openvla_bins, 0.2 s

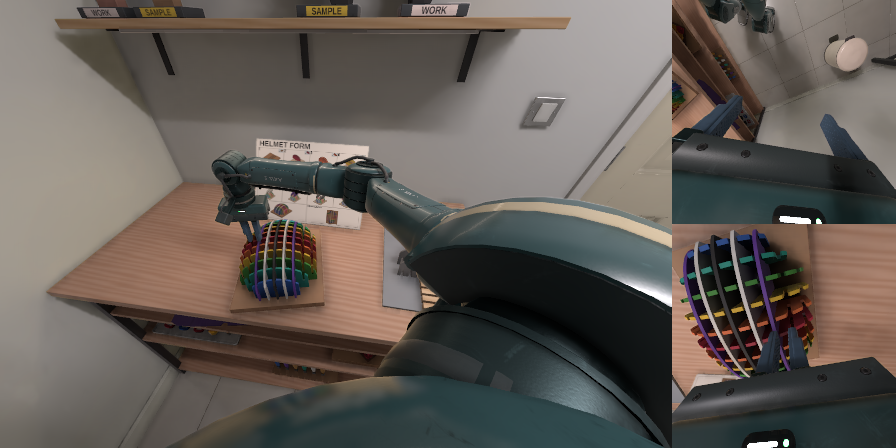R -227 34 645, 1 76 65, -100 7 -6, 13. L -404 193 -29, -1 76 65, -71 46 -54, 110. Base. Head -45 41. Camera 586, 0 -76 -65

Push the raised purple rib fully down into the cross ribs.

128 133 132 128 128 128 30 128 128 128 128 128 128 255 128 128 128 128 128
